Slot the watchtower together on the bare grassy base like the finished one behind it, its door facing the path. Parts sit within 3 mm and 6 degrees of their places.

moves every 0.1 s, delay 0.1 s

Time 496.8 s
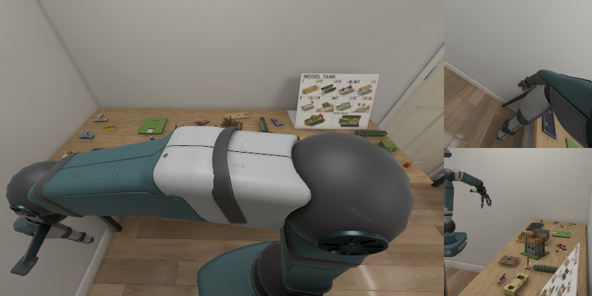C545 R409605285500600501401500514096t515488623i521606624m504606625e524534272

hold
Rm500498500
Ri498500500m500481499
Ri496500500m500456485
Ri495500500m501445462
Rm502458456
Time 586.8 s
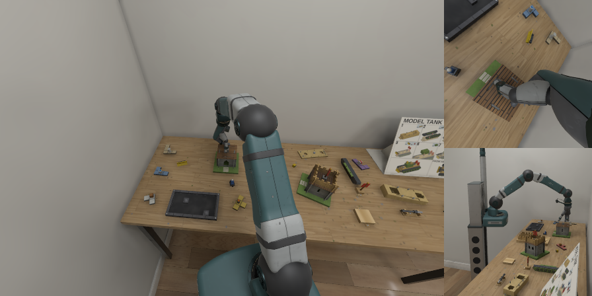C545 R508658415558582498420557518000t573546607i520540615m506543574e520564335

Rt496500503
Rt497500502
R501499500t489487508i500508498
R502494499500501500500t461465515i499517494
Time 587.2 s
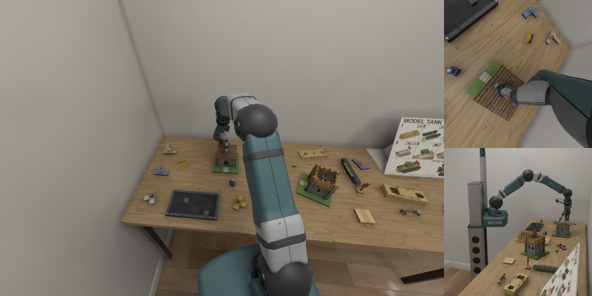C545 R508658415558582498420557518000t568545611i520540614m506543574e520564335

R505489495500504500500t449460512i499515494
R515491485499511501500t459472504i499510496
R525497475499518501500t478489496
R532502469498522501500t493500493
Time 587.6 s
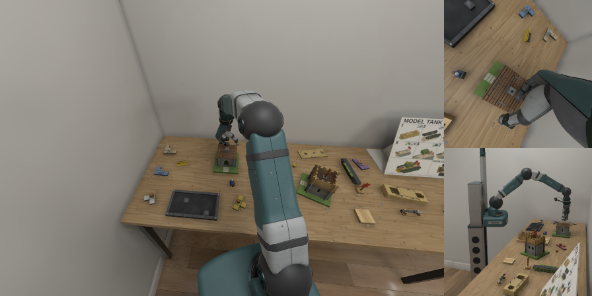C545 R513654410556582491422557527028t519506624i519555608m506543574e522560332

R535505466498525501500t498504492
R535506466498525501500t500505491
R535506465498525501500t500505491
R535507465498525501500t501505492
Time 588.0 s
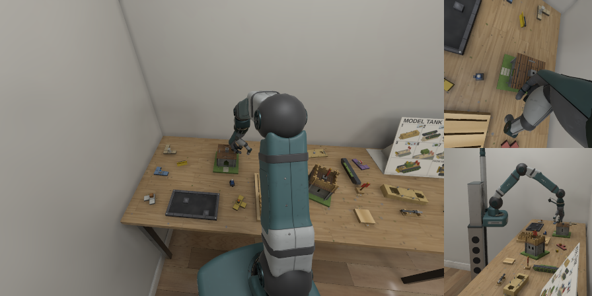C545 R527657394547583469436556553024t515511614i519556608m506543574e529552324

R536508465498525501500t501505493
R536509466498525501500t501505496
R536509465498525501500t500504498
R536509465499525501500t500506499
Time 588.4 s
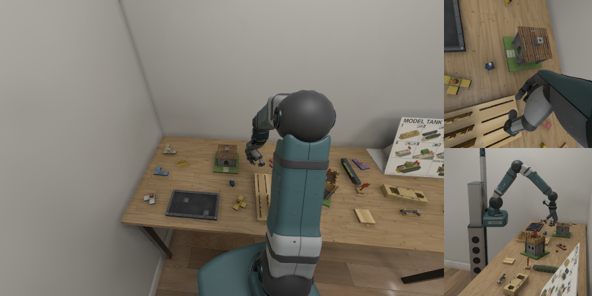C545 R543660378530582452460557572017t517517607i519556608m506543574e536546316

R537509465499524501500
R537509464498524501500t501505500
R536509464498525501500t501505500
R536509464499525501500t501505500
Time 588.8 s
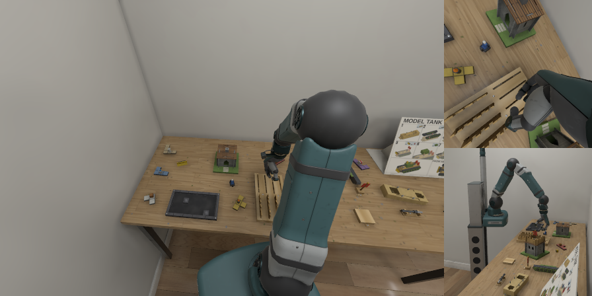C545 R558665362509581442489558580012t517523606i519556608m506543574e544543309

R536510464499524501500t501505500
R532514469499521501500t500505500
R525519476499517501500t500505500
R515519486499509500500t500505500
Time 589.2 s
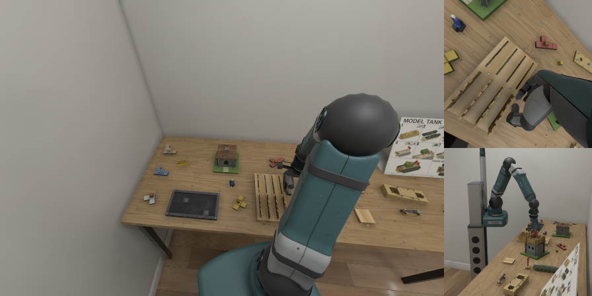C545 R571670347488580442517560578005t518530606i519556608m506543574e551542305

R506516495500503500500t500505500
R500509499t500505500
R499503500t500504500
Rt500501499i500498499
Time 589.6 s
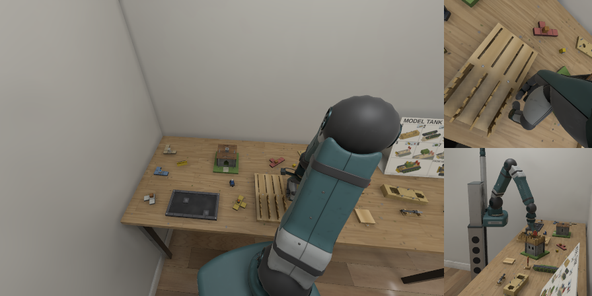C545 R574676345484580442521560577000t518535607i519556608m506543574e555544307

Rt500502500i499500500
Rt500501499i500498499
Rt500501500i500501500
hold
Ri500501501
Rt508499501i501494501
hold
Rt508499501i501494501
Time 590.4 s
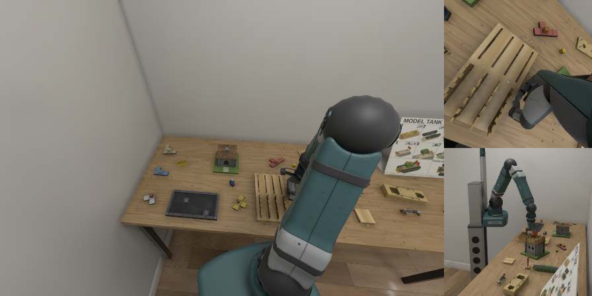C545 R574676345484580442521560577000t522537607i519553608m506543574e555544307

Rt508500499i501494500
Rt507500499i500494500
Rt507500499i500494500
Rt507500499i500494499
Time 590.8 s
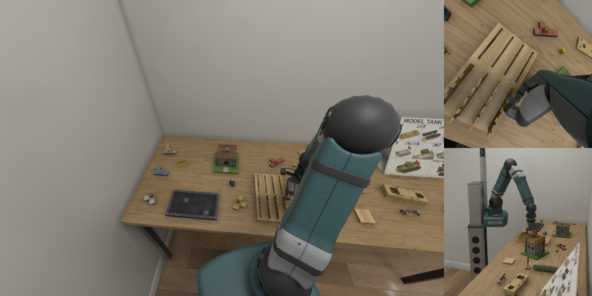C545 R574676345484580442521560577000t531536606i520546609m506543574e555544307

Rt507500499i501493499
Rt507500499i500493498
Rt506500499i499493497
Rt506500498
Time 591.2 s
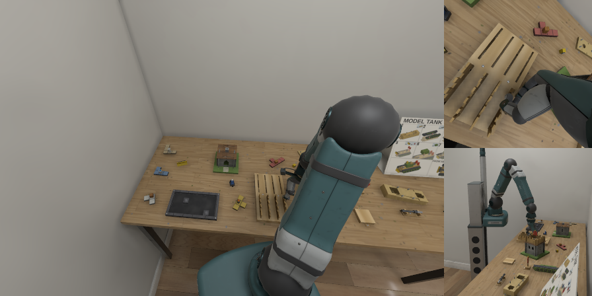C545 R574676345484580442521560577000t540536605i520538608m506543574e555544307

Rt506500498
Rt506500498i500499499
R500501500t503500499
R501507501t502500499
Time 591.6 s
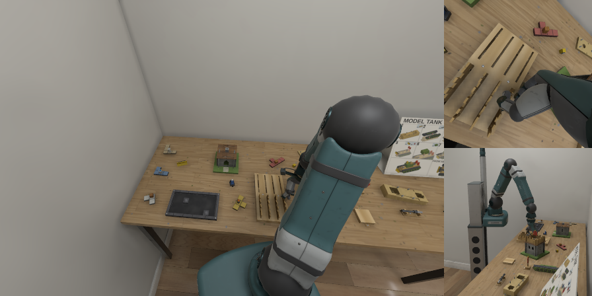C545 R574676345484580442521560577000t547536603i520534605m506543574e555544307

R501512501
R499514501t501500500
R498512501
R498507500
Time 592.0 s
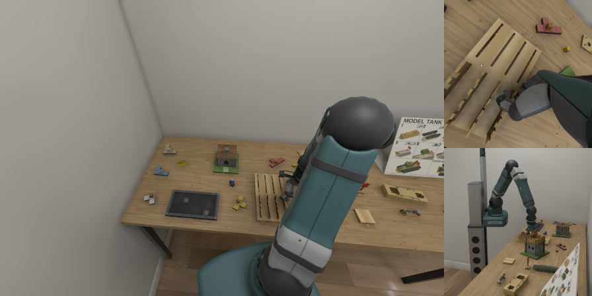C545 R573681345484580442521560577000t548536602i520534605m506543574e557546310

hold
R500500500
hold
hold
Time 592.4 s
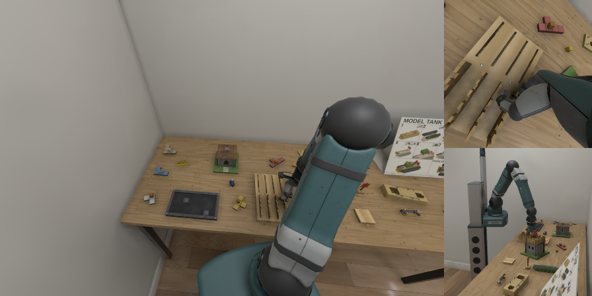C545 R573682345484580442521560577000t549536602i520534605m506543574e557547312

Rt494500502
hold
Rt494500502
Rt494500501
Rt494500501
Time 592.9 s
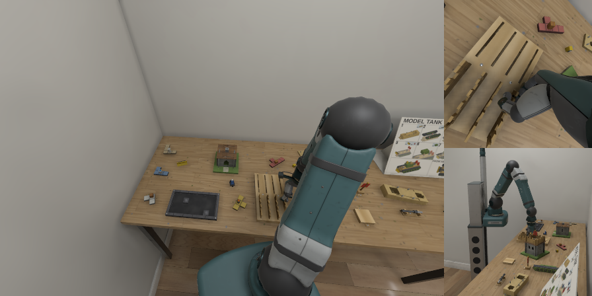C545 R573682345484580442521560577000t543536604i520534605m506543574e557547312

Rt494500501
Rt494500501
Rt494500501
Rt494500501
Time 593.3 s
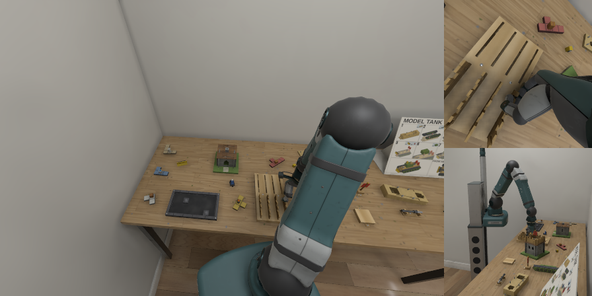C545 R573682345484580442521560577000t536536606i520534605m506543574e557547312

Rt494500501
Rt494501500
Rt494501500
R500499500
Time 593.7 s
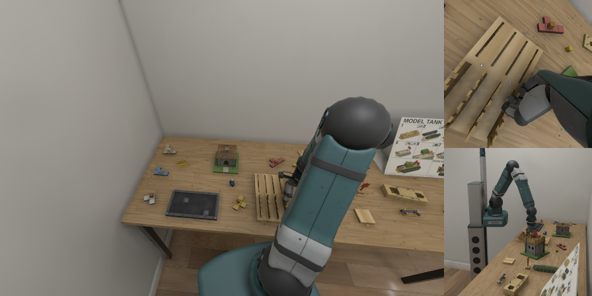C545 R573682345484580442521560577000t534536607i520534605m506543574e557547312

R500495500
R500489500
R500481500
R499474501500499500500
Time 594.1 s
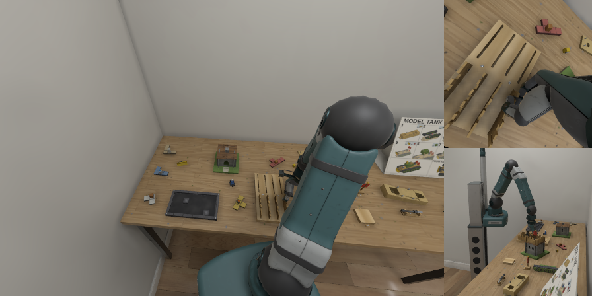C545 R573678345484580442521560577000t534536607i520534605m506543574e556546310

R492468508500495500500
R483467517500490500500
R473475528499484500500
R466486536499480500500
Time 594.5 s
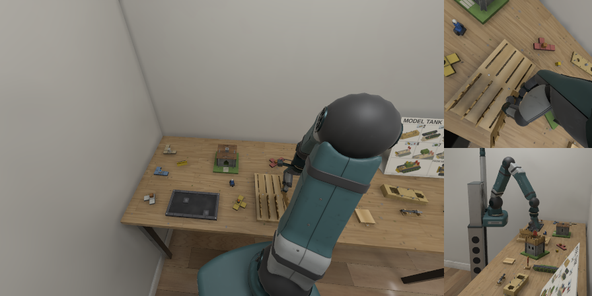C545 R568665351491580441513559579000t534535607i520534605m506543574e550541303

R463490539500479500500
R462490539500478500500
R462490539501478500500
R462491539501478500500
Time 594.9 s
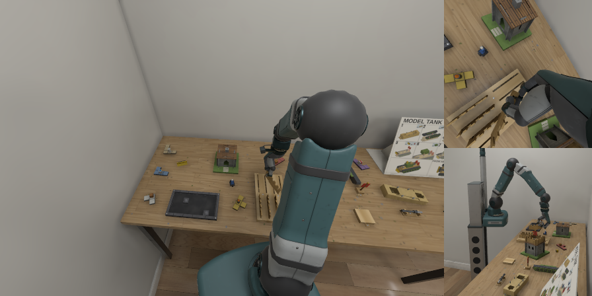C545 R553660367511580441486560579000t534535607i520534605m506543574e543543309

R462491538501478500500
R462491538500478500500
R462490538500478500500
R462491538501478500500
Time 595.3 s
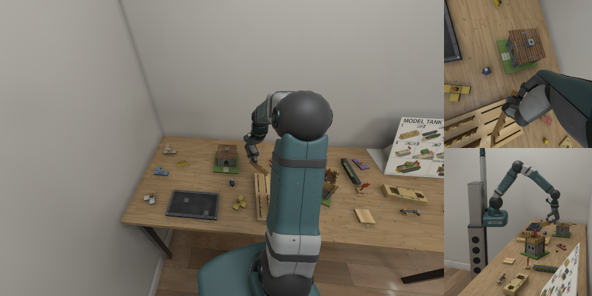C545 R537655385530580448461560570000t534535607i520534605m506543574e536547318

R463492537501478500500
R462493537501478500500
R462494538501478500500
R463494537501478500500
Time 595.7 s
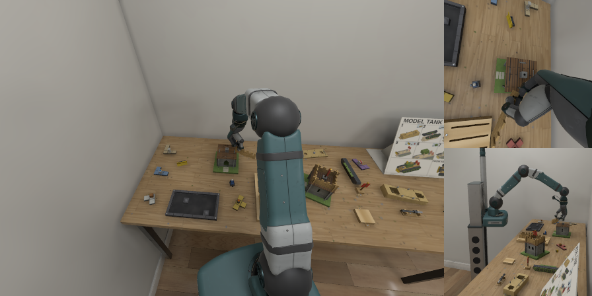C545 R521652402545581462439559553000t534535607i520534605m506543574e528555327

R463494537501477500500
R464496536501478500500
R469506531501481500500
R477516525501486500500
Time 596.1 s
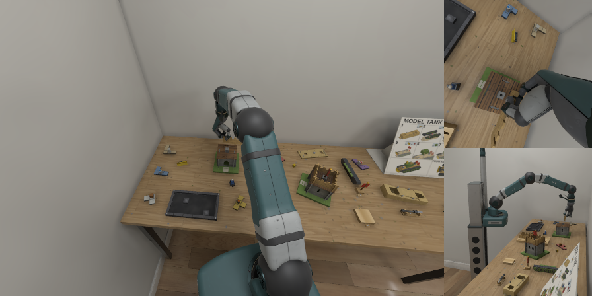C545 R505650418556581480425559530000t534535607i520534605m506543574e520568338

R488518514501492500500
R497516504
R500509500
hold
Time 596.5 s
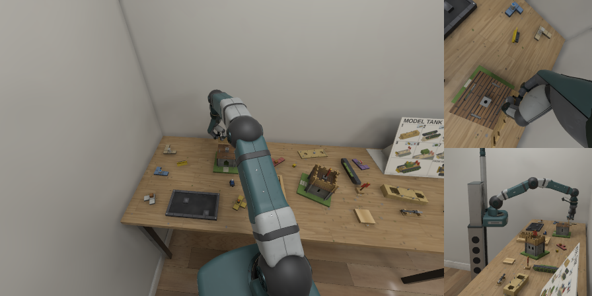C545 R500657424557581486423559523000t534535607i520534605m506543574e516579344

R500501500
hold
hold
R500502500500502500500
R500504500500504500500
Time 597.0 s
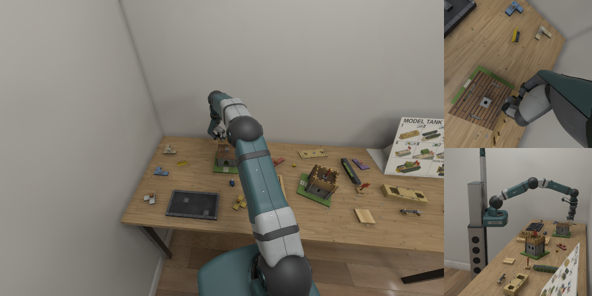C545 R500658424557581486423559523000t533535607i520534605m506543574e516579344

R501505499500505500500
R501505499500504500500
R500503500500502500500
R500501500
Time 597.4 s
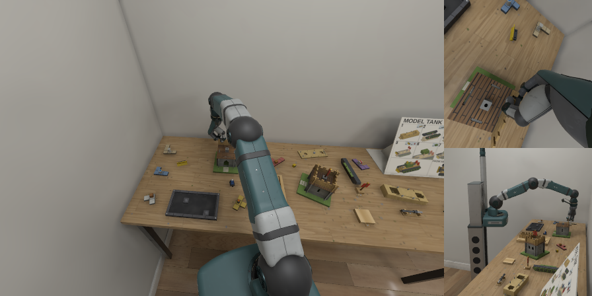C545 R500660423556581483424559528000t533534607i520534605m506543574e516579344

hold
hold
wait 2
R500500499
hold
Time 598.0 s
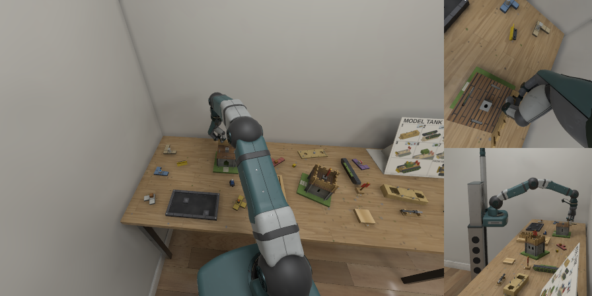C545 R500660423556581482424559528000t533534607i520534605m506543574e516580344

hold
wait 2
R500502500
R500504500
R499504500
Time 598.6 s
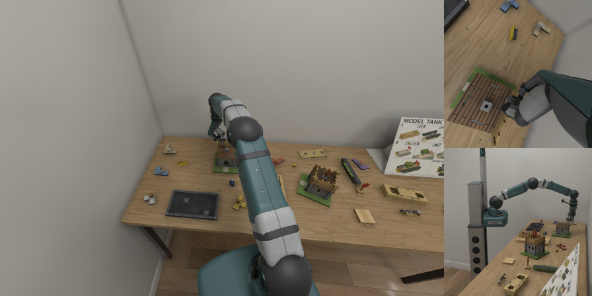C545 R500661423556581482424559528000t533534607i520534605m506543574e516579344

hold
R500501501
hold
R500500501
